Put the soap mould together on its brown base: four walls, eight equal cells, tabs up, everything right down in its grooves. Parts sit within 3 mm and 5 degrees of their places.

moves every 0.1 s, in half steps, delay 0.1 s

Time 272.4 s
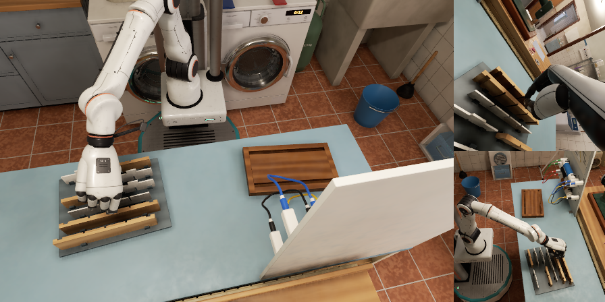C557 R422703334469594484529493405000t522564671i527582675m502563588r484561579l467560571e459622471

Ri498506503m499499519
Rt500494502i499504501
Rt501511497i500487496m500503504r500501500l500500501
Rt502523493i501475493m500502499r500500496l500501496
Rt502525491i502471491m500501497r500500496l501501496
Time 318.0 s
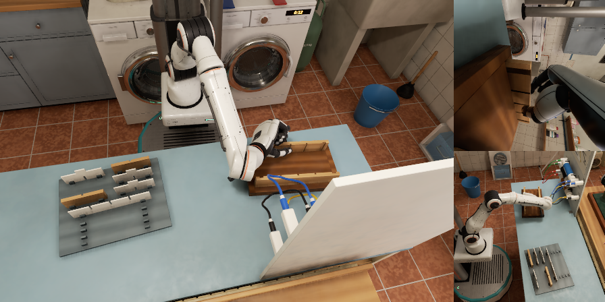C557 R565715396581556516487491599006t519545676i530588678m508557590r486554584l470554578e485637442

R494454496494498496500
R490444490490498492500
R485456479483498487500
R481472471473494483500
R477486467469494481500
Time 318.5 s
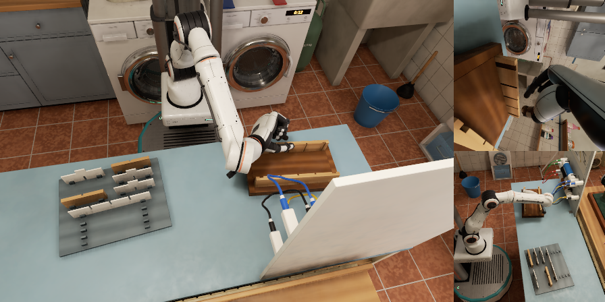C557 R563705393584552512486500599006t519545676i530588678m508557590r486554584l470554578e483634446

R476488465469494481500
R475490467469494481500
R475492469469494483500
R473494469469492485500
R471492469467492484500
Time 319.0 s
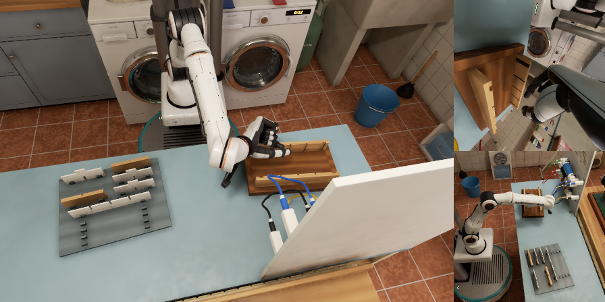C557 R557701383592538505482532593006t519545676i530588678m508557590r486554584l470554578e479633447

R471494469467492484500
R471494471469492487500
R471494471466492488500
R469494471466492488500
R467496472466492488500
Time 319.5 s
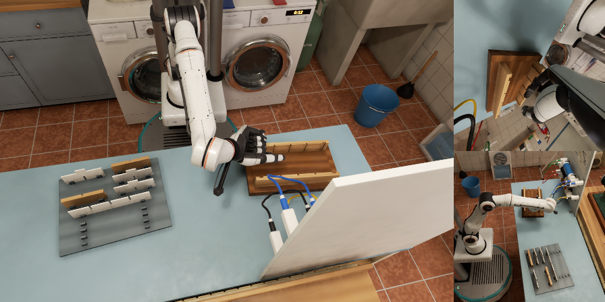C557 R550699374596526503481561577006t519545676i530588678m508557590r486554584l470554578e475631448

R467496474466490490500
R465494474466490492500
R465496474466490492500
R465496476466490492500
R465496478466490494500
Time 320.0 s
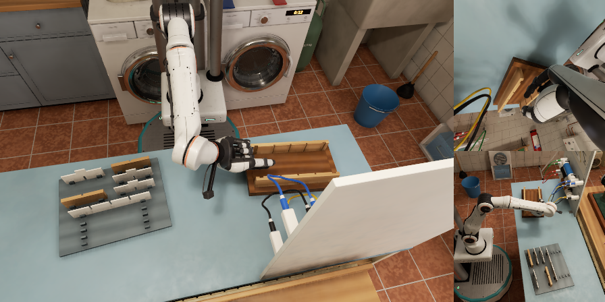C557 R540698366598517507481586548006t519545676i530588678m508557590r486554584l470554578e471630450

R461496478464490496500
R461494480464488496500
R461494480466488496500
R459494480466488498500
R459496482466488500500
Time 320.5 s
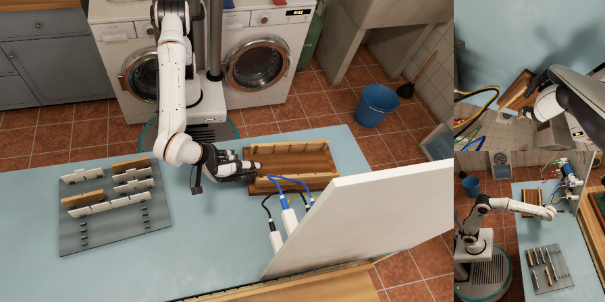C557 R530698360598516514482597515006t519545676i530588678m508557590r486554584l470554578e468629452

R459494484466488500500
R457494484468488501500
R455494484466486502500
R455496486466486504500
R455494486466486506500
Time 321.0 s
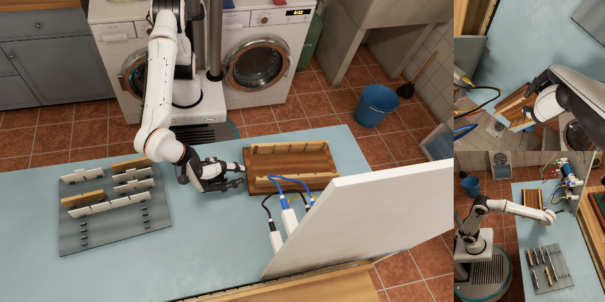C557 R519697356595522520481597484006t519545676i530588678m508557590r486554584l470554578e465628454

R453494486468488507500
R453494488468488507500
R451494488468486509500
R454494490471486511500
R470496495482492507500
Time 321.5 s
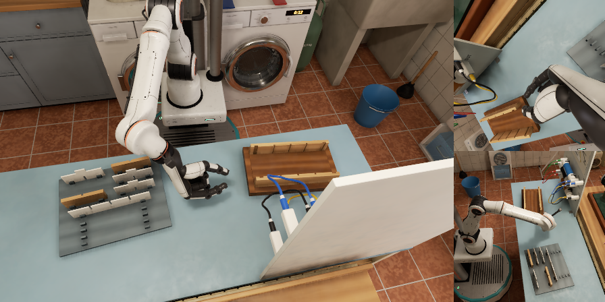C557 R506697352590535525480585452006t519545676i530588678m508557590r486554584l470554578e462627457

hold
hold
hold
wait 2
R502498502
hold
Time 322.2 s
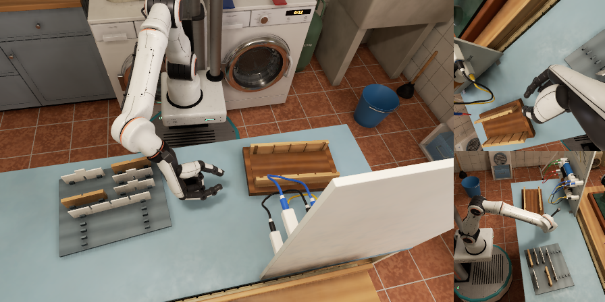C557 R502697351588540525480581445006t519545676i530588678m508557590r486554584l470554578e462626458

hold
hold
R476496497488492505500
R454494492473486511500
R444492489469484513500
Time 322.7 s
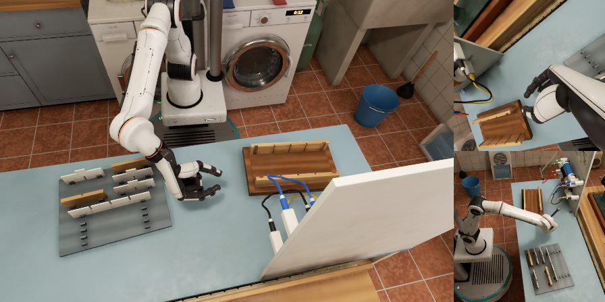C557 R499697350586544526480576439006t519545676i530588678m508557590r486554584l470554578e461626459

R444494491469484515500
R442496491469484517500
R440496491471484517500
R440494493473484519500
R440494493473484519500
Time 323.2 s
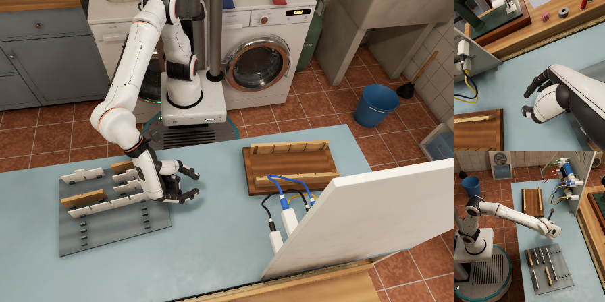C557 R482697347574563524482553417006t519545676i530588678m508557590r486554584l470554578e459625462

R440496493473486521500
R438498495473486521500
R438496495475484523500
R436496495477484525500
R436496497479486525500
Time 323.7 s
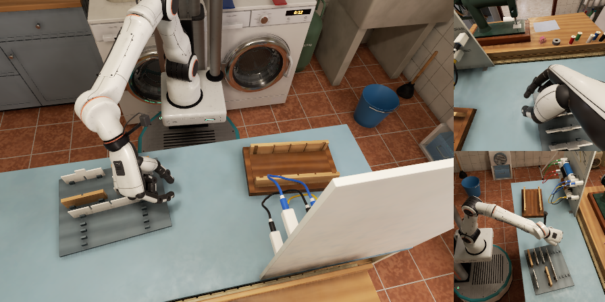C557 R464697345556581517488528405006t519545676i530588678m508557590r486554584l470554578e458624465

R434498499479486525500
R432498499479484527500
R432500499479486527500
R432500499481486527500
R428502501483486529500
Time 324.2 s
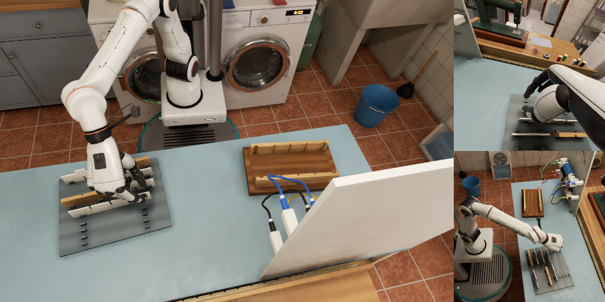C557 R446698343535594507497508400006t519545676i530588678m508557590r486554584l470554578e457623469

R428502503485486531500
R428502505485486531500
R426504505486486533500
R426506507486488533500
R428506509488488534500
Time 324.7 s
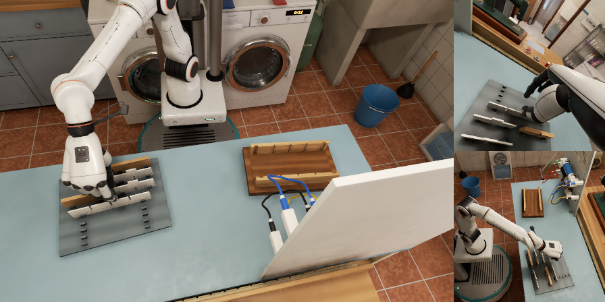C557 R422700343503600494513494401006t519545676i530588678m508557590r486554584l470554578e455622471

R426508509490488534500
R427512511490488534500
R427514513492490534500
R431516513494490534500
R439518511495492530500
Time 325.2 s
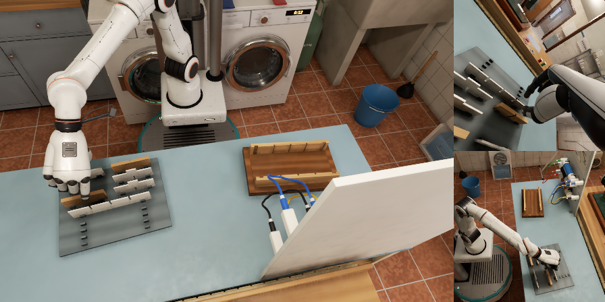C557 R400703345473595485526492404006t519545676i530588678m508557590r486554584l470554578e455622474

R458518510497494520500
R478514507499498512500
R494508504500500506500
hold
hold
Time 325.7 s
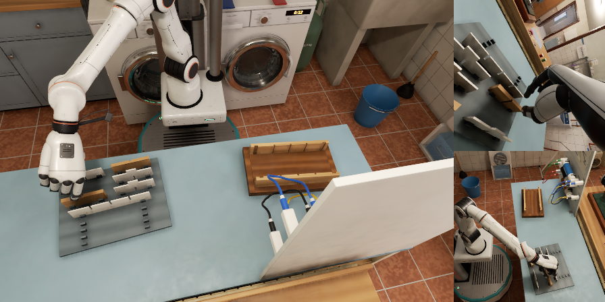C557 R391706347462590482531494405006t519545676i530588678m508557590r486554584l470554578e454622474

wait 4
R502500500
hold
hold
R500498500
hold
hold
R502508502
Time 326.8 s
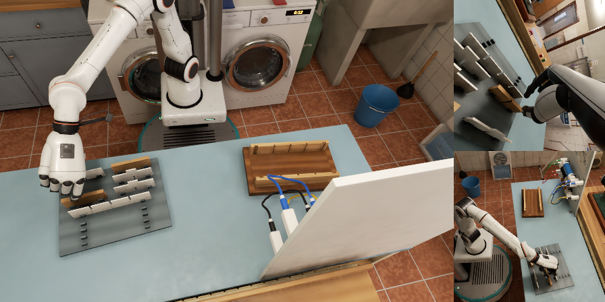C557 R391706346461590482531494405006t519545676i530588678m508557590r486554584l470554578e454622474

R502518504
R500528504
R500530504
R500530502502500498500
R500524502
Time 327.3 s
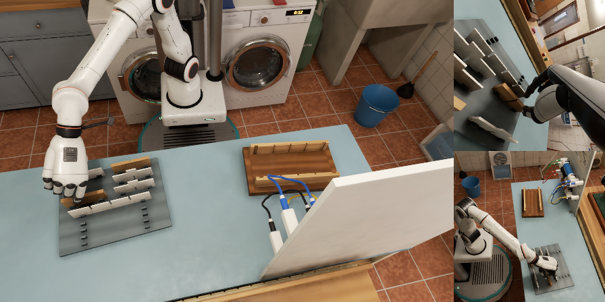C557 R391712347461590482531494405006t519545676i530588678m508557590r486554584l470554578e453622473

R500520502
R502520502
R502518502
R502510500
R500502500
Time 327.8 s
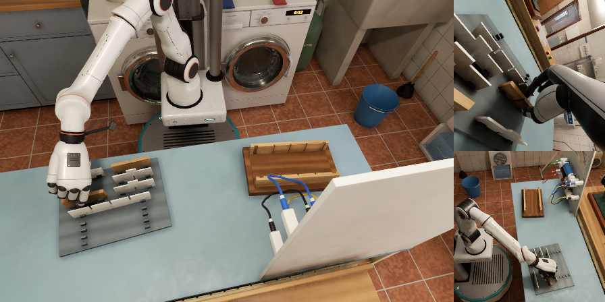C557 R391718347462591483531495405006t519545676i530588678m508557590r486554584l470554578e452623471

hold
R500498502
hold
Rt502503500i494502500m501504515r500503510l500502507
Rt503505500i492500500
Rm500504511
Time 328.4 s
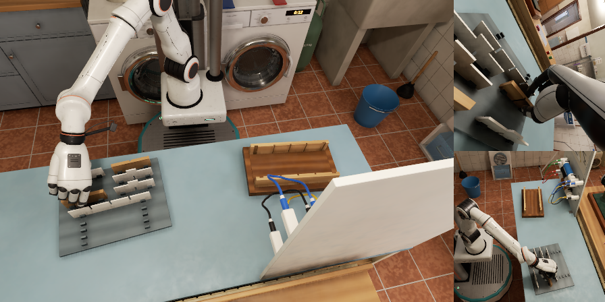C557 R391719347462591483531495405006t520547676i526589678m509559600r486555590l469554582e452623471

Rt501504500i498496500
Rt500503500i500495500r500501501l501500500
Rt500503500i500495500
Rt500503500i500495500
Rt500499500i500497500
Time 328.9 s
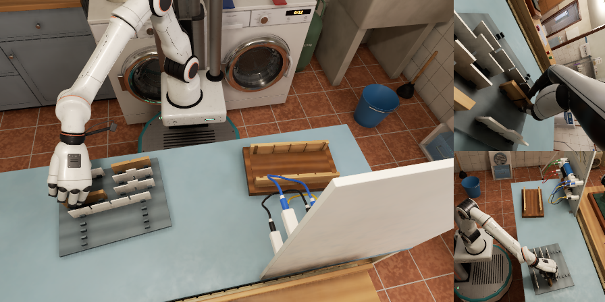C557 R391719347462591483531495405000t522552676i523584678m509562606r486557594l470555585e452623471

Rt500507497i501492497m500500498r500500498l500500499
Rt502517494i503484494m500499495r500500496l500500496
Rt502525491i504478491r500500496l501501496
Rm500500495r500500496l501501496
Rm500500495r500500496l501501496
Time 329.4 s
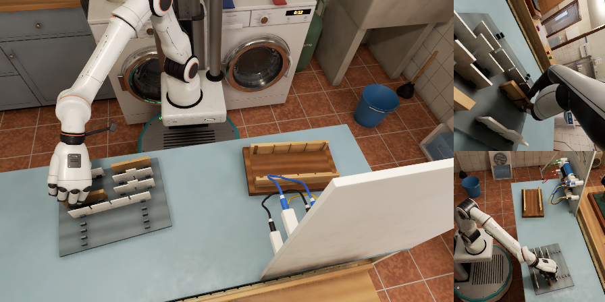C557 R391719347462591483531495405000t522554676i523581678m509561601r486557590l470556581e452623471

Rl502498500
Ri504478491l502498501
hold
Rl502498502
hold
Rr499501499
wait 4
R500492502
R500484502
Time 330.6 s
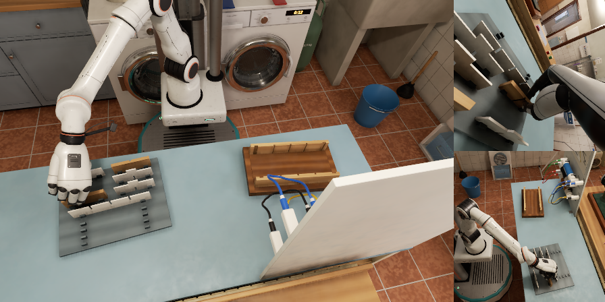C557 R391719347462591483531495405000t522554676i524581678m509561597r486557587l472553581e452623471

R502468502
R502452502
R502432502
R504420502500498500500
R526428505500494500500
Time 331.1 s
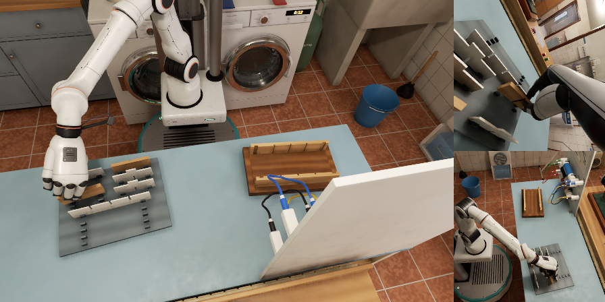C557 R391709347462591482531495405000t521554676i524581678m509561597r486557587l472553581e454622473

R550448508500492500500
R574464509500488500500
R587474514500484498500
R597482514500482498500
R601484515500482498500
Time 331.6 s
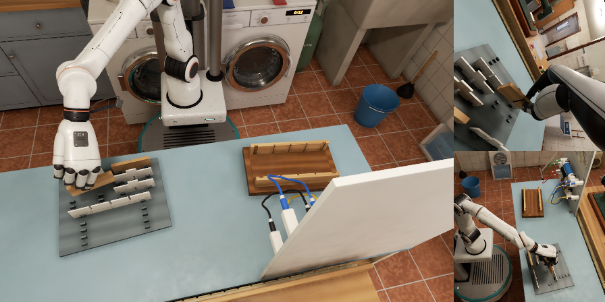C557 R407696349464591478540494409000t521554676i524581678m509561597r486557587l472553581e460620482

R605488517502480498500
R605490519502480498500
R603492519500480496500
R603492517500480496500
R603492517500480496500
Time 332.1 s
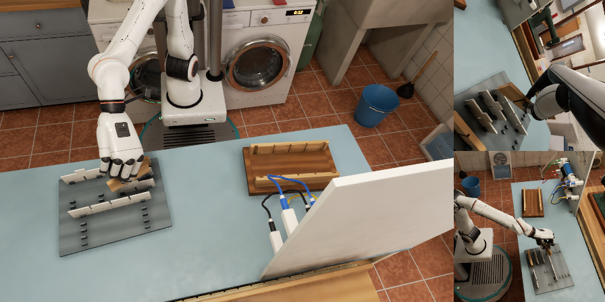C557 R435692352468591472556494417000t521554676i524581678m509561597r486557587l472553581e466619493

R603494519500480496500
R605496521500480496500
R605496521500480496500
R603496519500480498500
R603496519502480498500
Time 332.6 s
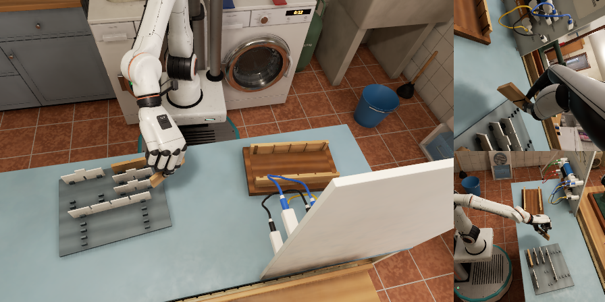C557 R461691356474591467568494427000t521554676i524581678m509561597r486557587l472553581e466620501

R601496521500480496500
R601496521500480496500
R603498521500480496500
R605500519500480496500
R603500521500480496500
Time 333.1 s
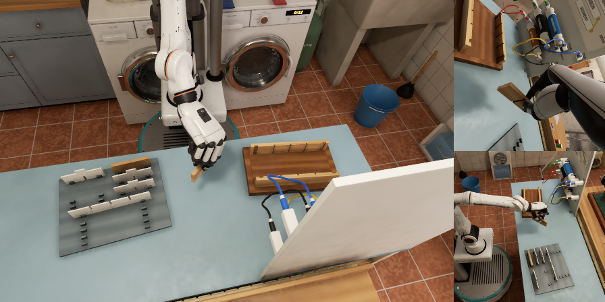C557 R493690362481591463582494442000t521554676i524581678m509561597r486557587l472553581e464620503

R603500521500480496500
R601498519500480496500
R605500519500478496500
R603502521500480496500
R601500521500480496500
